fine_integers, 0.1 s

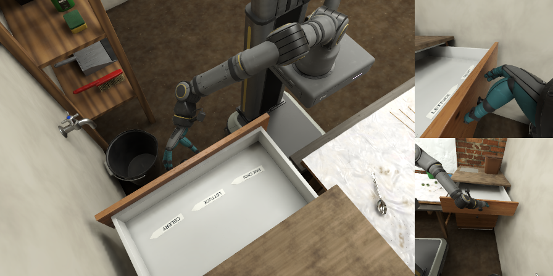R 137 -571 74, 73 -3 -68, -4 -100 0, 81, tips 11 -12 103, 17 90 104, 3 90 105. Camera 487 -638 941, -40 18 -90, 53 85 -7
13671,-57096,7372,28646,-564,12434,8060,1119,-1158,10259,1703,8973,10362,341,8967,10526

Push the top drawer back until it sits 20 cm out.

19039,-57011,7339,28622,-462,12645,8060,1617,-961,10346,1898,8860,10437,337,8961,10529
